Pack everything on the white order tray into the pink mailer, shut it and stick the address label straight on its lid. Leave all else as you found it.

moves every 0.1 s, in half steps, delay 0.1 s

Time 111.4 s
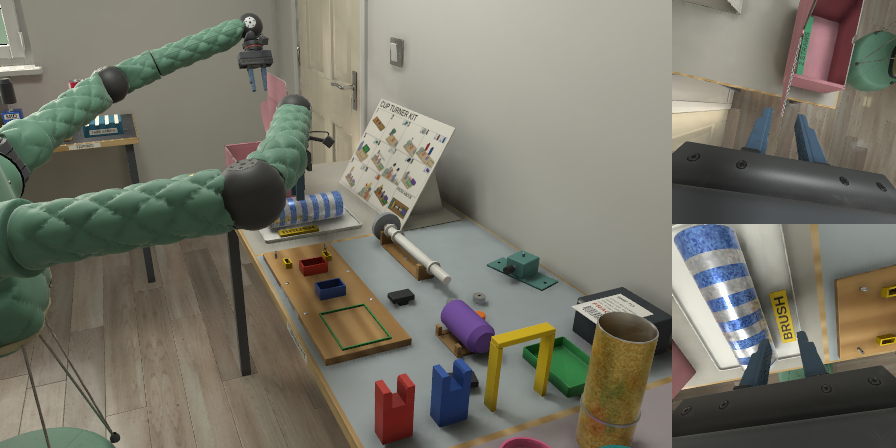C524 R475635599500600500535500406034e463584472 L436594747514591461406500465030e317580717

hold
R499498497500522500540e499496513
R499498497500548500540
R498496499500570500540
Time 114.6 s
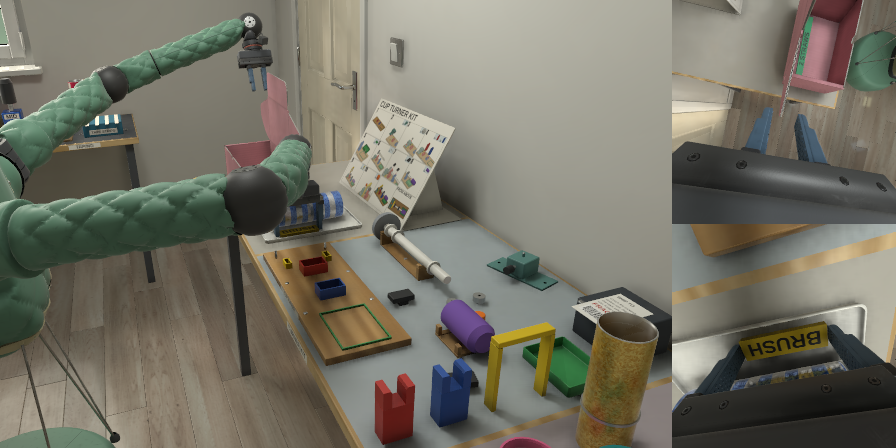C524 R474659599500600500406500465106e463586473 L436594747515591461406500465030e317580717

R499498497500500500497
hold
R499498497500500500497
hold
R499498497500500500497
R499494497500500500497
R499474497
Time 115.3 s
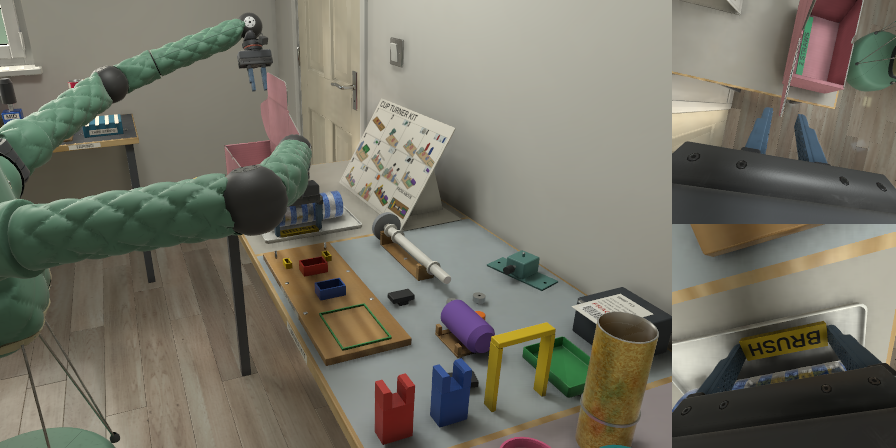C524 R474659599500600500406500465103e463586473 L436594747515591461406500465030e317580717

R499452497502500501497
R497432497502494501500
R495420496500486500500
R492406499500480500500e492462514
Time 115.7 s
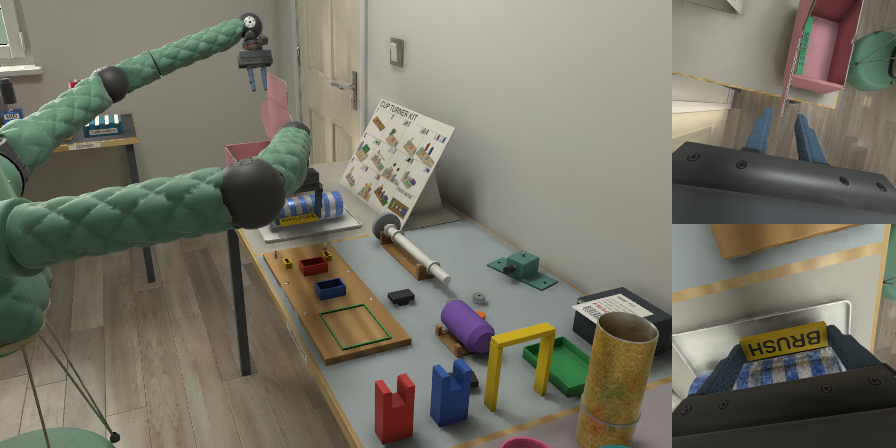C524 R474648599500600501408500462103e463583472 L436594746514591462406500465030e317580717

R490400505500472500500
R483416517500468500500
R476438529500464500500
R472460541500464500500
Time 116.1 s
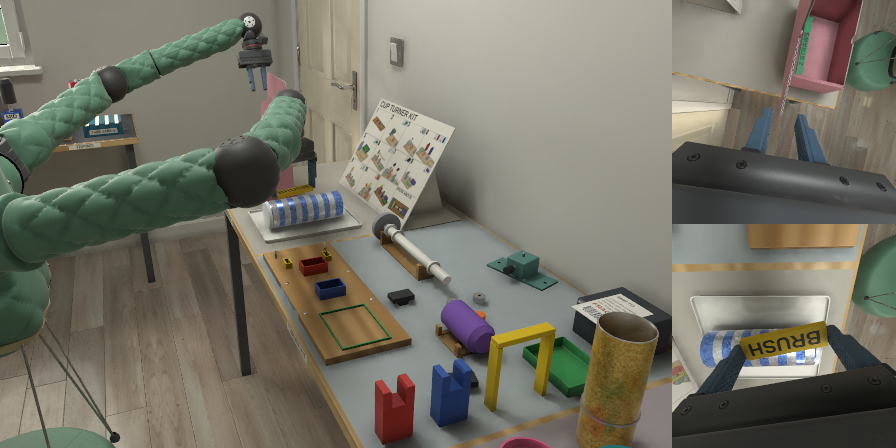C524 R471630602499600501418500442103e461574474 L436593747515591462406500465030e317580717

R470478546500464500500
R469482548500462500500
R467482547501464498500
R467482547501464498500
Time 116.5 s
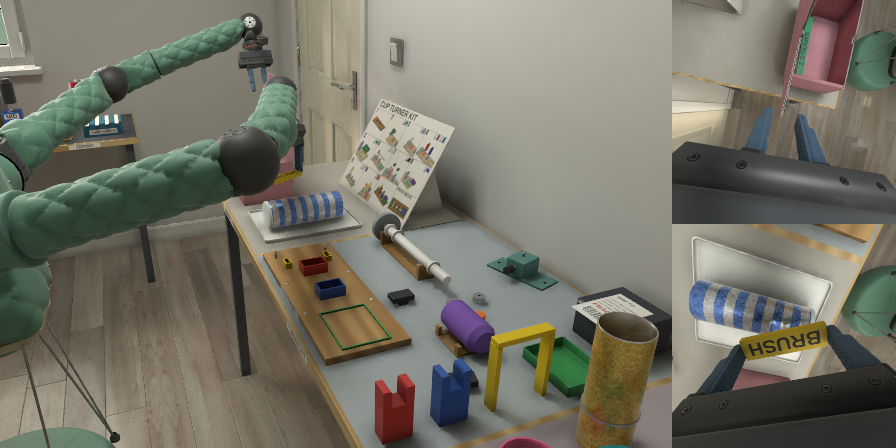C524 R465625613499600500438500422103e460573484 L436594747514591461406500465030e317580717

R467482547500464500500
R467480547502464501500e492502566
R469482548502464501500
R467482552501464498500
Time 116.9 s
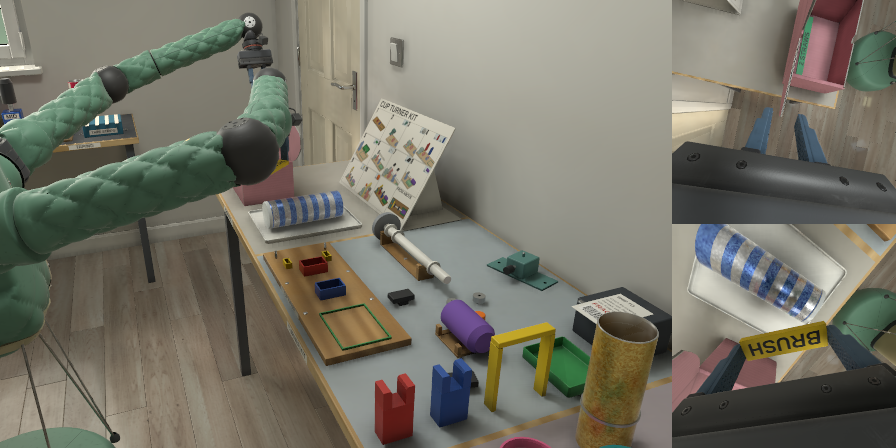C524 R458621624499600501462500408103e459572495 L436594747514591461406500465030e317580717

R465486557501464498500
R464486568500464500500
R464490578500464500500
R462496588500464500500
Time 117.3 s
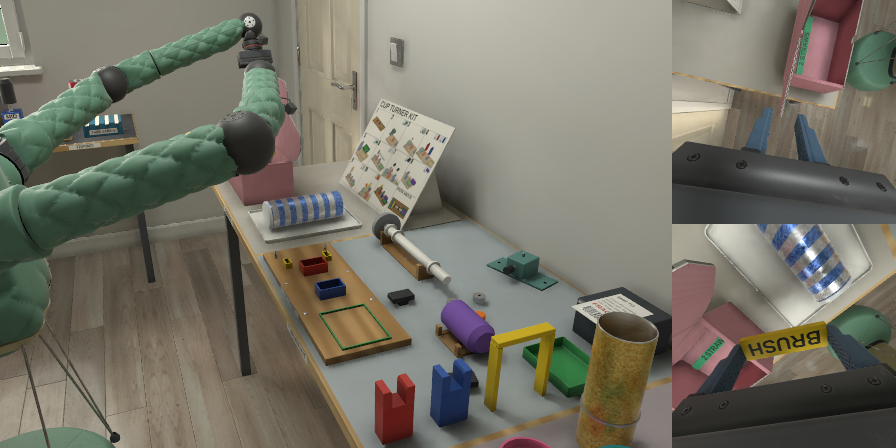C524 R450619638499600500488500401103e456572509 L436594747515591462406500465030e317580717

R461498597503466499500
R462498599503468499500
R464500595501470498500e451514612
R462500595500470500500e444516614
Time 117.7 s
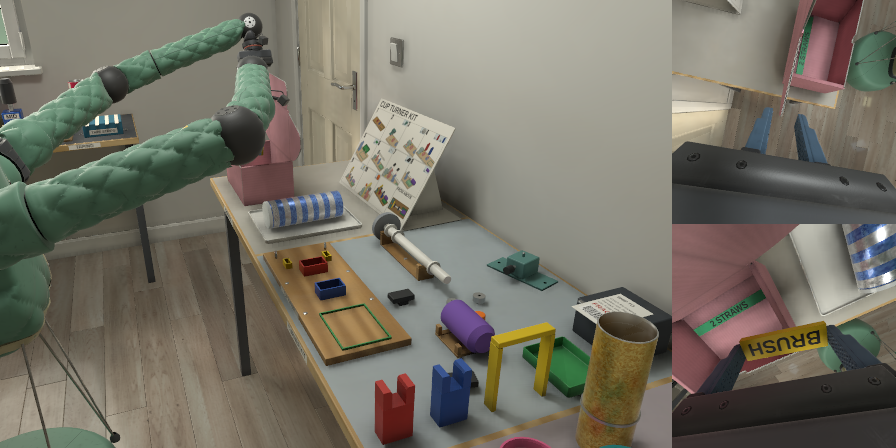C524 R442619660499600500514500401103e449574530 L436594747514591461406500465030e317580717

R465500587502470501500e444520607
R472500573503476499500
R481498550503484499500
R490498522503492499500
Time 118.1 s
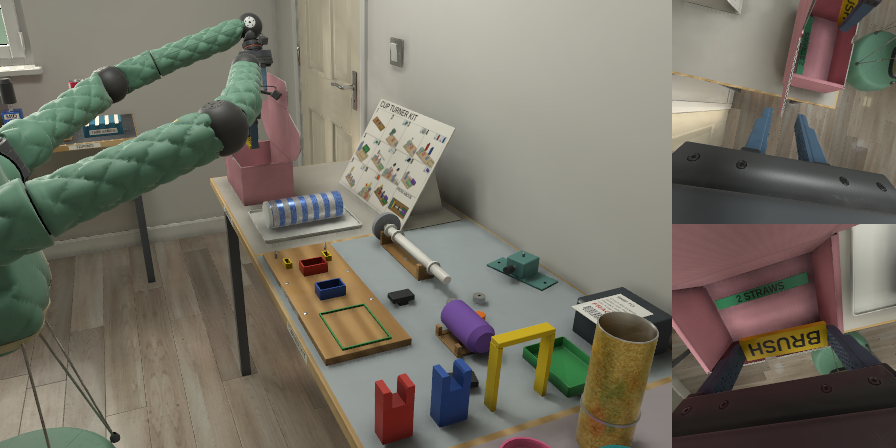C524 R435620678499600500533500406103e438575549 L436594747515591461406500465030e317580717

hold
hold
R499496497500500500500
hold
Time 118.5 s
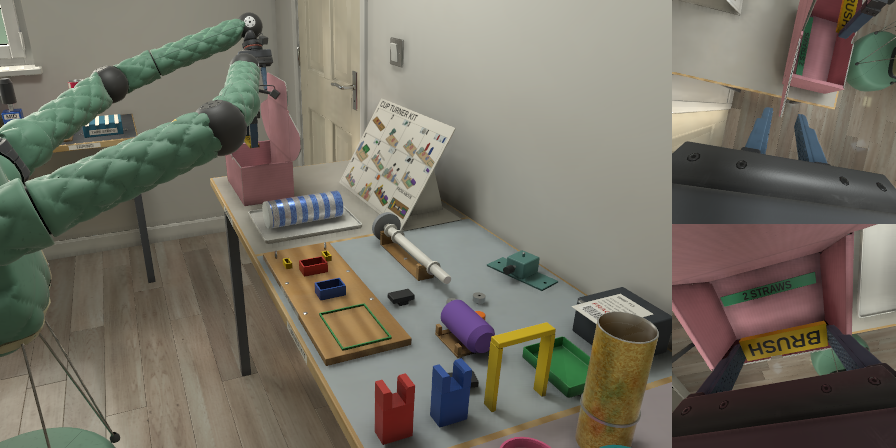C524 R435620679500600501536501407103e436575552 L436593746514591462406500465030e317579717

hold
R499528497
R501560498
R501584498498500499500
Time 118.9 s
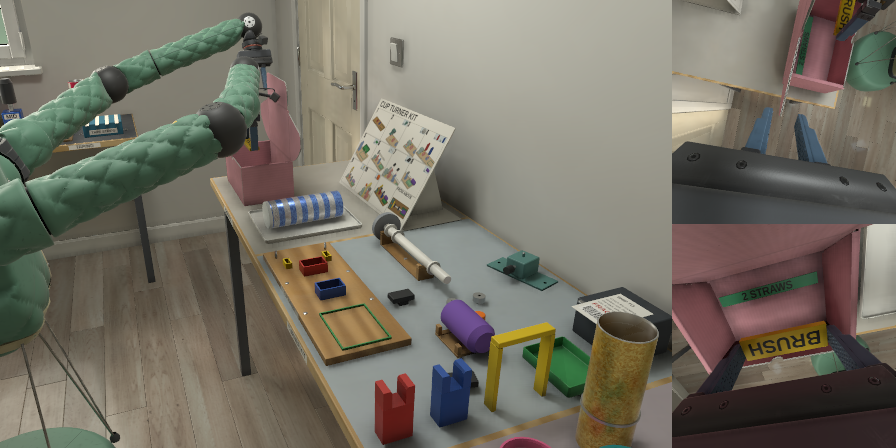C524 R435625680500600501536501407103e436577552 L436593747515591461406500465030e317580717

R501592498
R499598497
R499590497
R499574497
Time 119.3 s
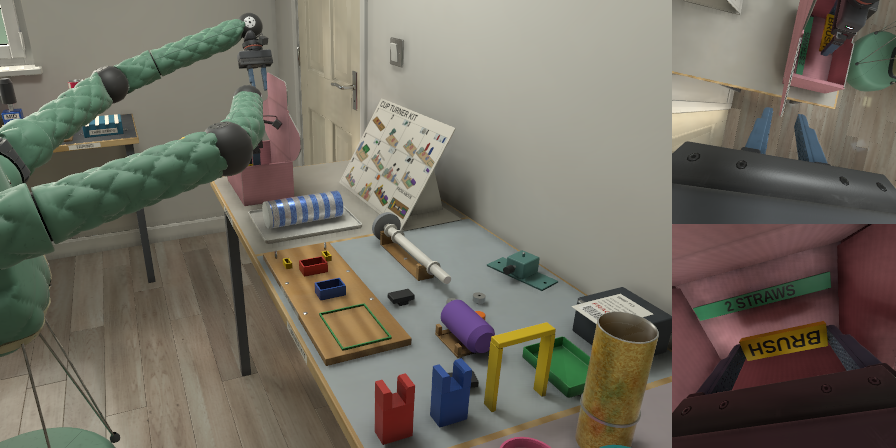C524 R435645680500600500536500407103e438587552 L436594747514591461406500465030e317580717

R499558497
R499542497
R499532497500500500507
R499514497
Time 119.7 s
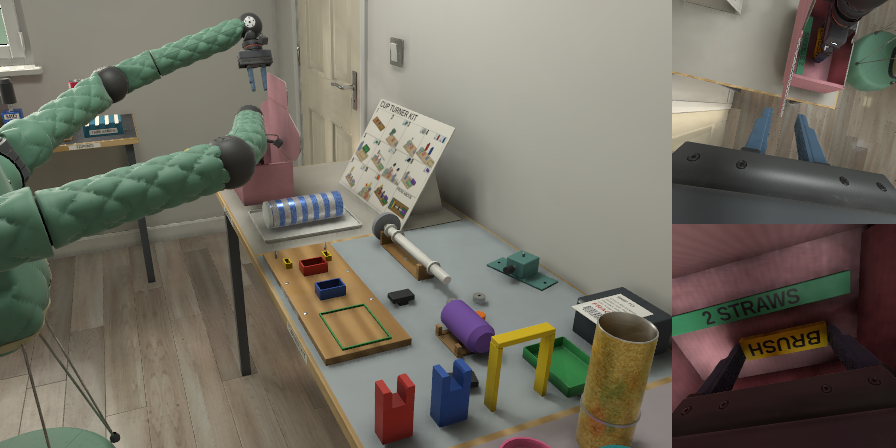C524 R435658680500600500536500407103e440595553 L436594747515591462406500465030e317580717

R499502497
hold
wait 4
R497496497
hold
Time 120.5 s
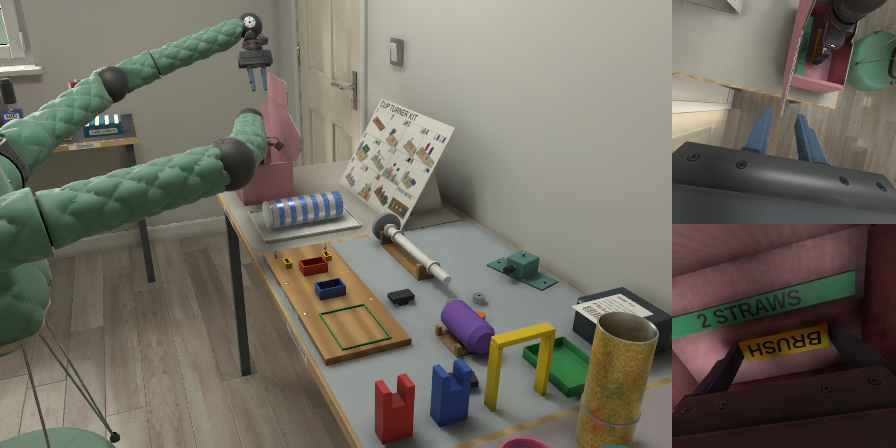C524 R435660680500600500536500407110e440596553 L436594747515591461406500465030e317580717

hold
hold
R499462497
R499426497
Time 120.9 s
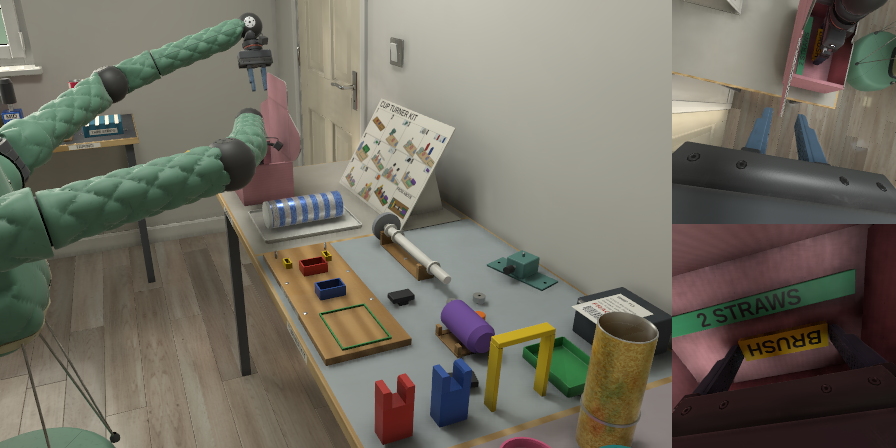C524 R435659680500600499536500407110e440596553 L436594747515591461406500465030e317580717

R499398497
R499394497
R499386497
R501392492500500500490
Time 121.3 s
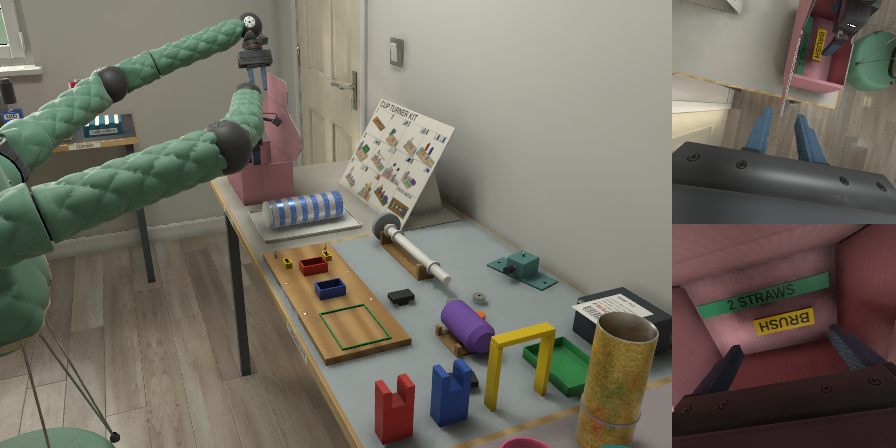C524 R435638680500600500536500407110e438586552 L436593746515591462406500465030e317580717

R511410466
R524434436
R535464413
R538486401e544500425
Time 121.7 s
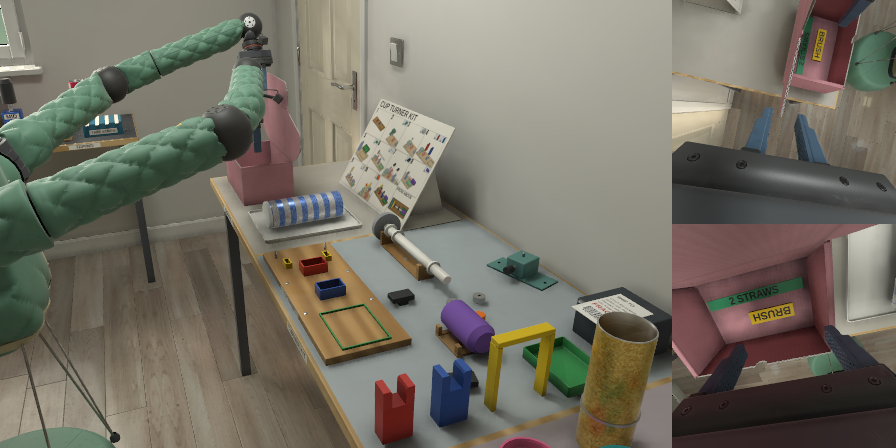C524 R439621671500600500536500407100e440577546 L436594746515591461406500465030e317580717

R539500397500498500500e543504420
R539500397
R539500397
R538500399
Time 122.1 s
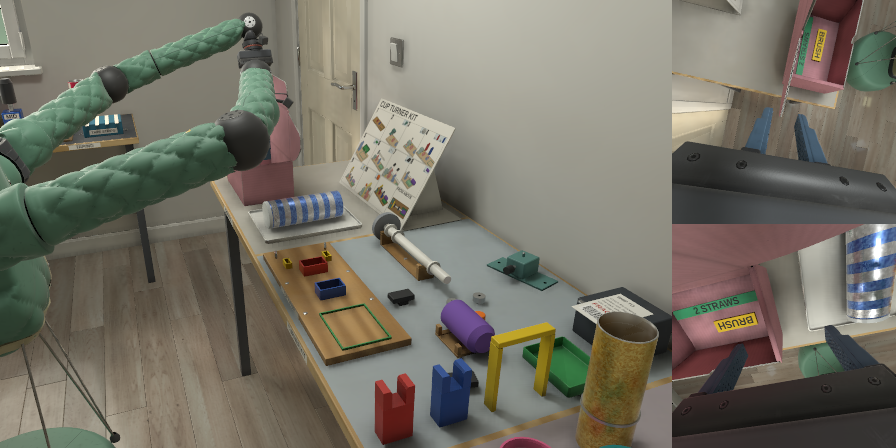C524 R448621649500600500536500407100e451575524 L436594747515591462406500465030e317580717

R538500399
R541500398
R547506404500498500500
R556514414e517520434
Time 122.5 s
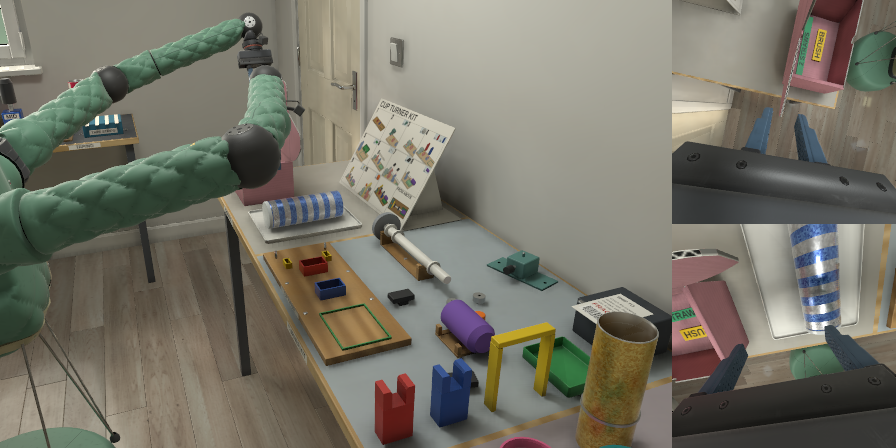C524 R457622628500600500537500407100e458577503 L436594746515591462406500465030e317580717

R569532443e512526464
R574544475
R562542494
R546532496
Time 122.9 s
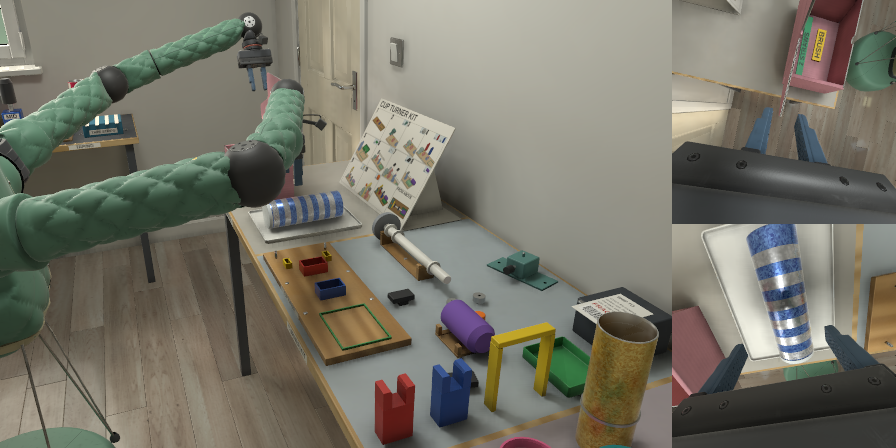C524 R472630618500600500537500407100e461581491 L436594747515591462406500465030e317580717

R520512497
R506500496
hold
R499496497500500500500
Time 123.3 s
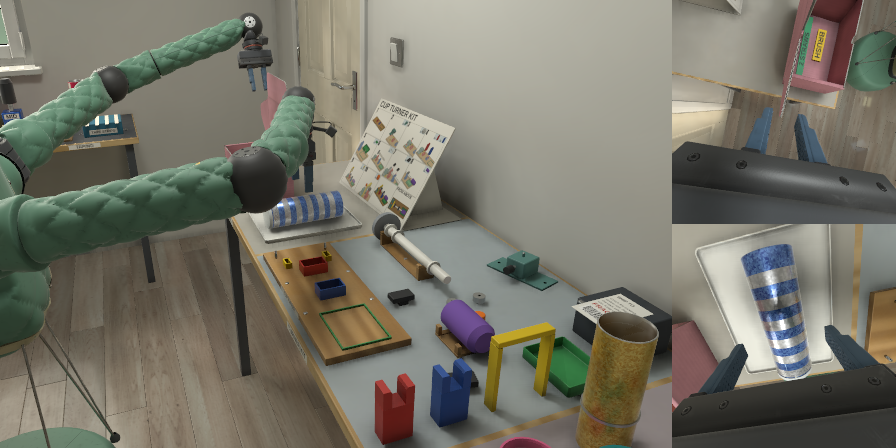C524 R477633618500600500537500407100e462584491 L436594746514591461406500465030e317580717

R498502499
R498526499
R498550499
R499566497
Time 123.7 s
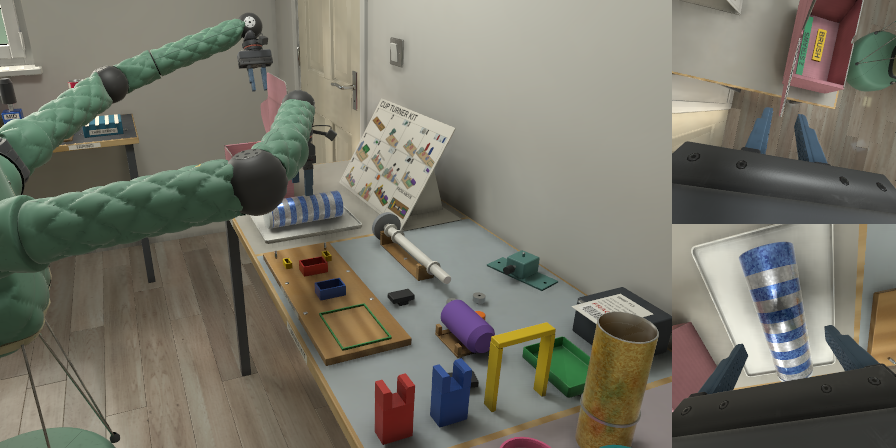C524 R477637618500600500537500407100e462585491 L436594747515591461406500465030e317580717

R499572497
R499564497
R499546497
R498532499500500500500
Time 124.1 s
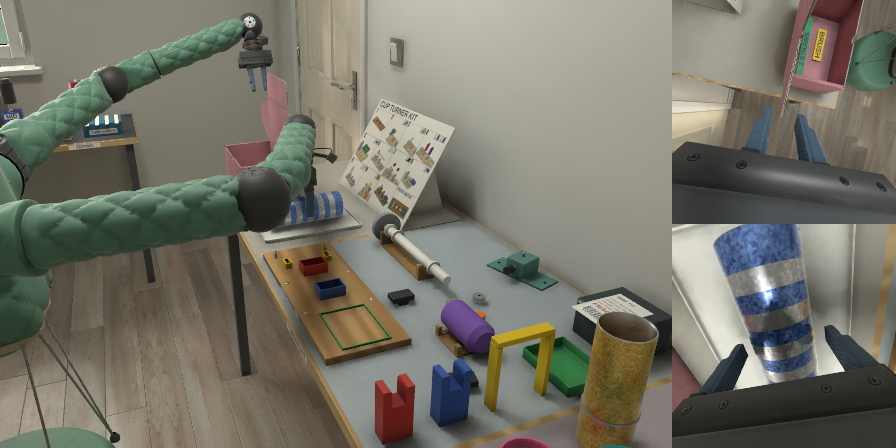C524 R477651618500600500537500407100e463593491 L436594746514591462406500465030e317580717

R496526499
R497514497
hold
hold
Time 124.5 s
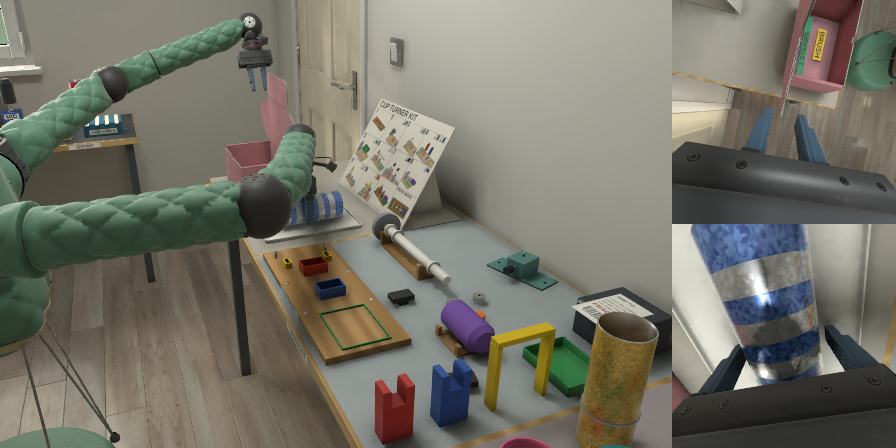C524 R477657618500600500537500407100e464596491 L436594747515591461406500465030e317580717

R499498497500500500460
R499498497500500500460
R499498497500500500460
R499496497500500500460
R499496497500500500460
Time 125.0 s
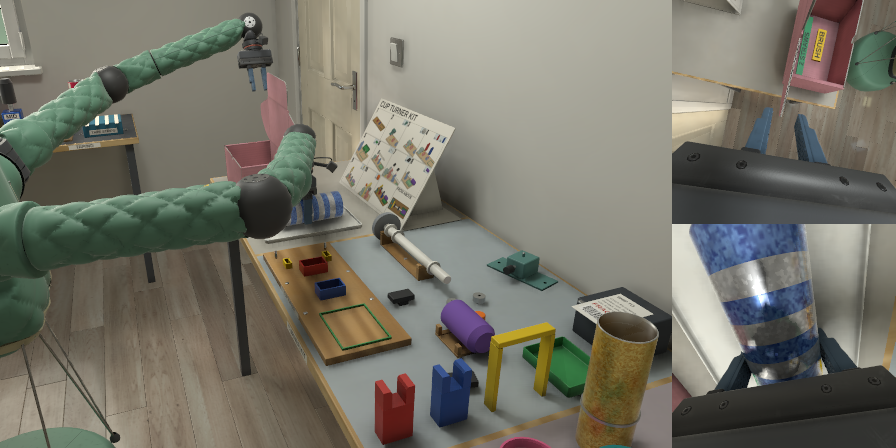C524 R477657618500600500537500407073e464596491 L436594747514591461406500465030e317580717

R499496497500500500490
R499484497500500500490
R498462499500500500490e496484516
R498440499
R499424497
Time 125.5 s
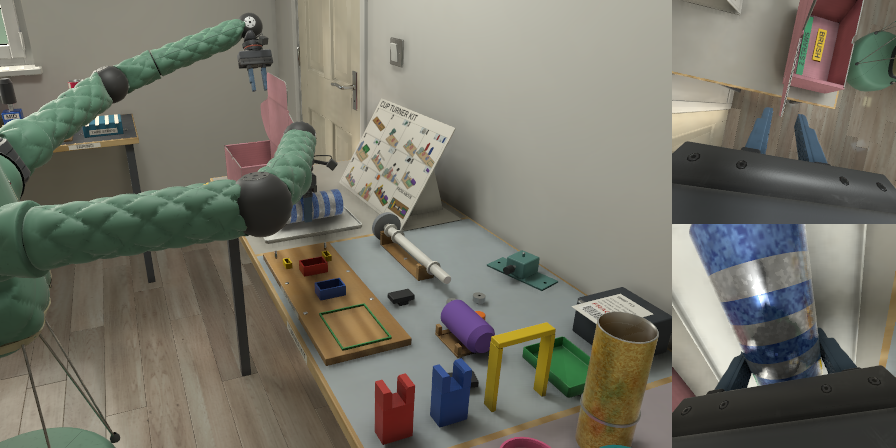C524 R477654618500600499537500407073e463594492 L436594747514591461406500465030e317580717

R497414497500504500500
R493406495500510500500
R487418495500520500500
R482448491500530500500
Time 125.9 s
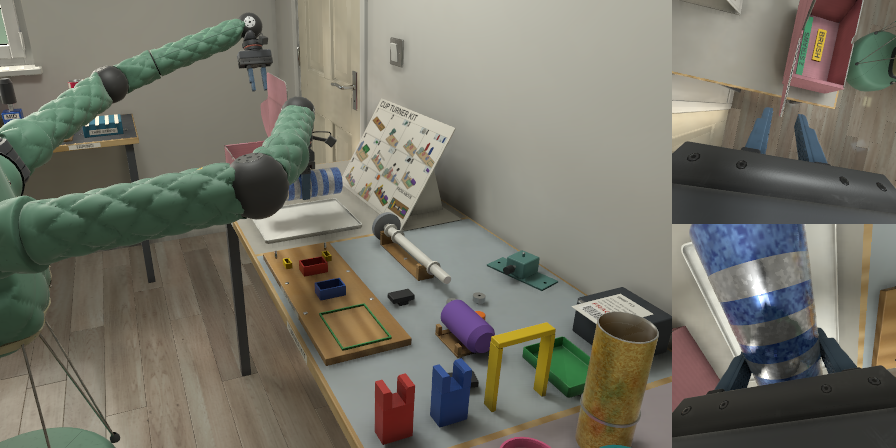C524 R476637618500600499534500406073e462585491 L436594747515591461406500465030e317580717

R478468490500534500500
R476476489500536500500
R476476491500536500500
R476478491500536500500
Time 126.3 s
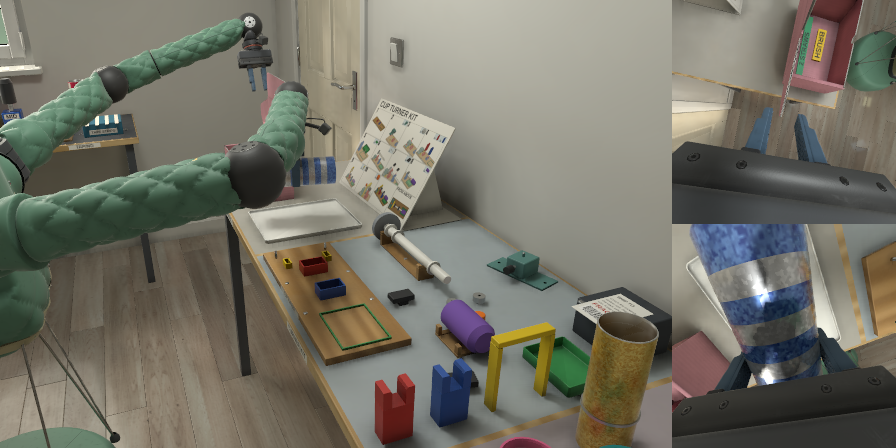C524 R472629616500600499510499400073e461581490 L436594747514591461406500465030e317580717

R476478489500534500500e497488503
R475478488500534500500e497488503
R476476489500536500500e496488505
R478478490500536500500
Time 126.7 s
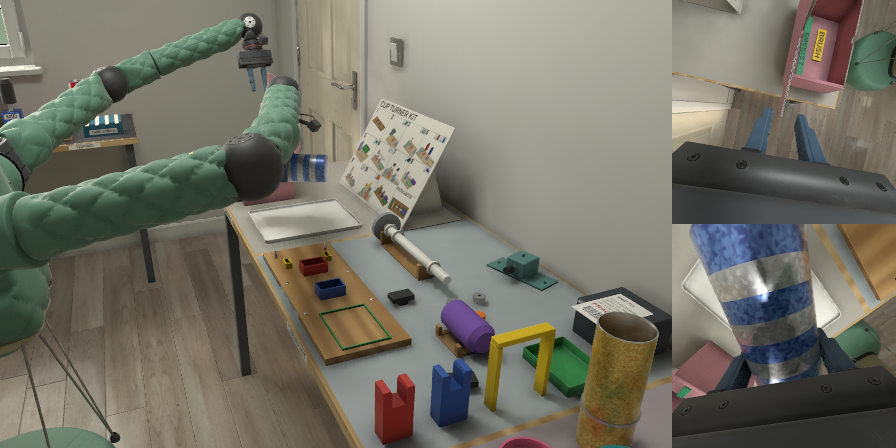C524 R467625614500600499483499402073e461576488 L436594747514591461406500465030e317580717

R478478491500534500500
R476478495500536500500
R473480509500536500500
R470484529500534500500
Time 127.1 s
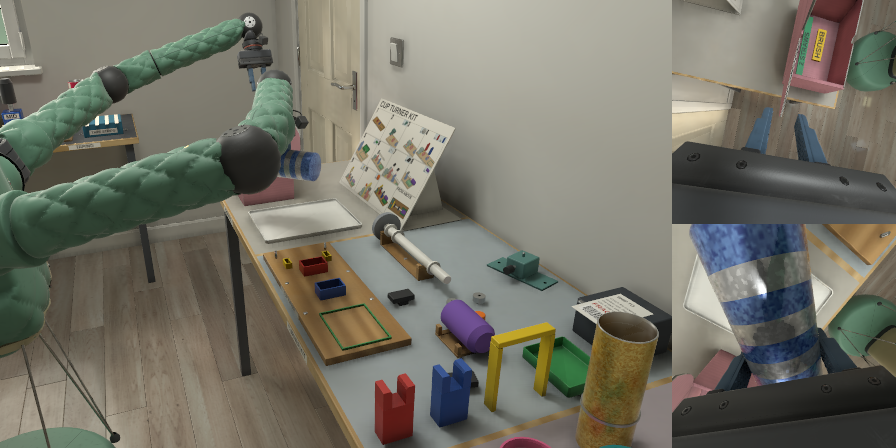C524 R462621613499600499456499410073e460572486 L436594747514591461406500465030e317580717

R465488553501534498500
R463492574501534498500
R462494588500536500500e479494605
R460494594500536500500e474494608
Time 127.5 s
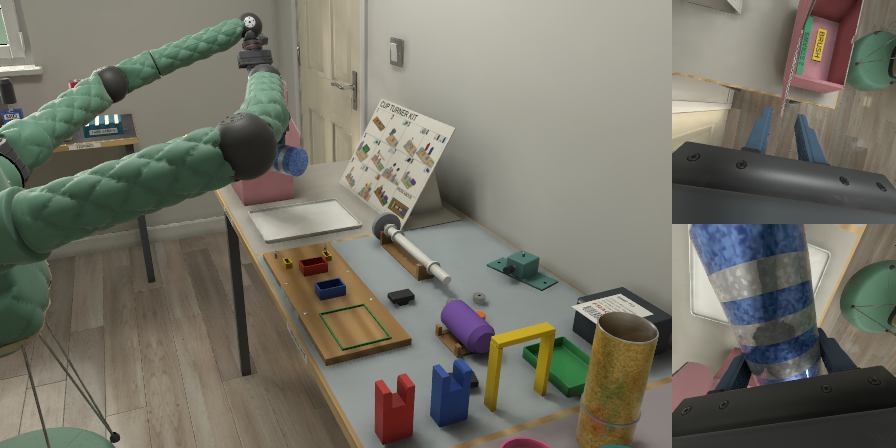C524 R455620624500600499434499425073e457569498 L436594747514591461406500465030e317580717

R461494592503534499500e470498606
R459494596503534499500
R462496595503534499500
R463496597501532498500
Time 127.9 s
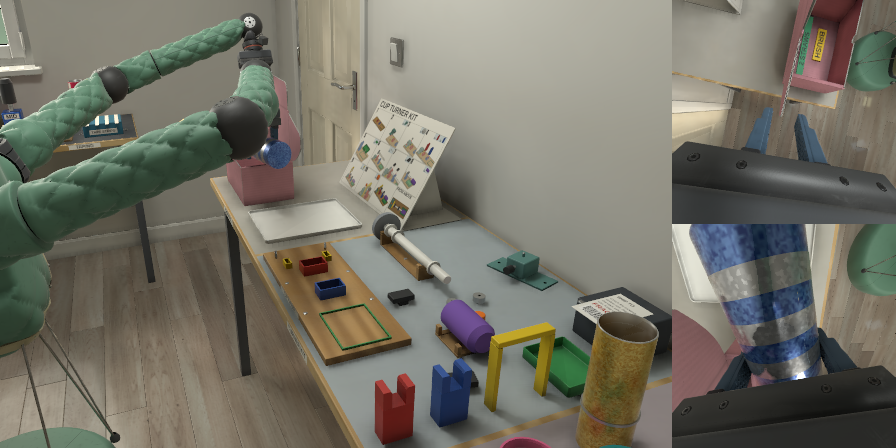C524 R447620645499600499416499446073e451566518 L436594747514591461406500465030e317580717

R470496596501524498500
R478498598502516501500
R487500598502508501500
R494500596
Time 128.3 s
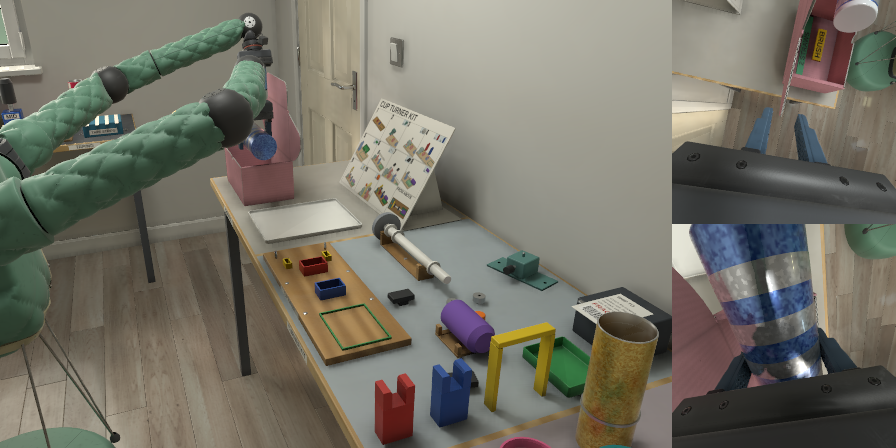C524 R440620668499600499407499463073e441567540 L436594747515591461406500465030e317580717

R496500584501500498500
R496498561
R498496533
R500494511
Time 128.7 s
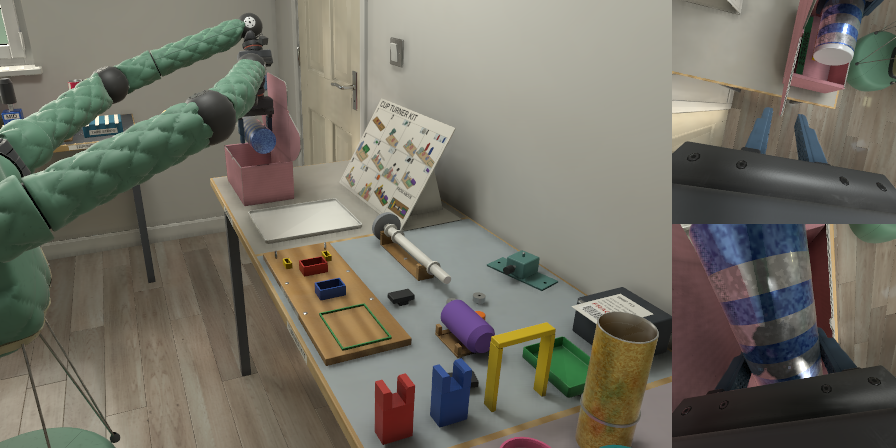C524 R438621686499600499407499464073e429571559 L436594747515591461406500465030e317580717

hold
hold
hold
hold
